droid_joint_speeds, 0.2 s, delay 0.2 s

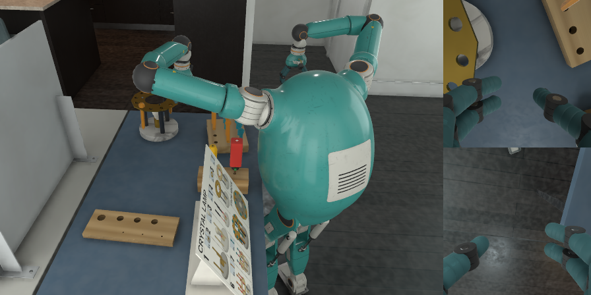R joints 112 79 -82 129 108 -83 2, 361 -199 216, 0 0 -100, 34 94 0, 58, tips 0 -38 145, 12 37 147, -12 36 147. L joints 107 90 -83 115 -75 87 -95, 425 316 224, 2 2 -100, -79 -61 -3, 32, tips 0 25 145, 12 -24 146, -12 -24 147. Torso joints 458. Base. Camera -766 768 933, 70 -38 -60, -46 -89 2

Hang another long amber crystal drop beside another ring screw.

[0.02, 0.02, 0.02, 0.02, 0.01, -0.01, 0.01, 0.54, 0.000, 0.000, 0.000, 0.000, 0.000, 0.000, 0.000, 0.000, 0.000, 0.28, -0.31, -0.06, 0.60, 0.11, -0.16, 0.92, 0.74, 0.000, 0.000, 0.000, 0.000, 0.000, 0.000, 0.000, 0.000, 0.000, -0.004, 0.000, 0.000, 0.00]
